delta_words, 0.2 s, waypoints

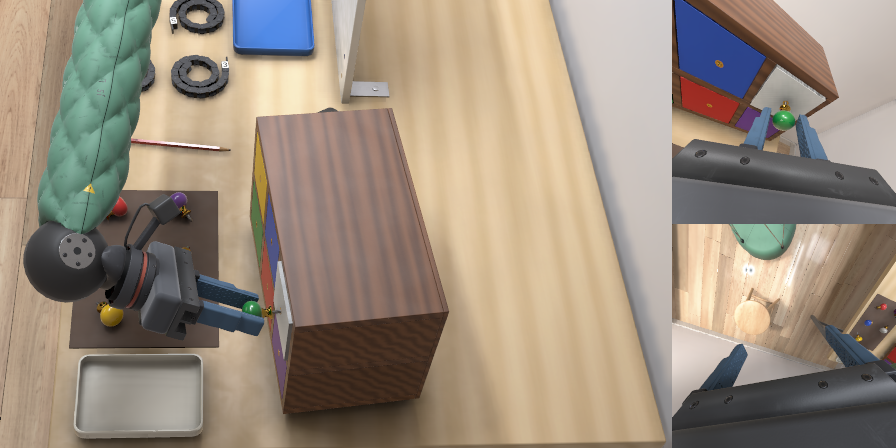R -582 822 759, 0 100 0, 79 0 61, 110. L 11 1054 663, 92 39 -1, 16 -39 -91, 36. Camera 1222, 8 80 60, 99 -10 0

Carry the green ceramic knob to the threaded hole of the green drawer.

R right 0 tipaway 0 L right 1 near 1 tipaway 22 tipleft 4
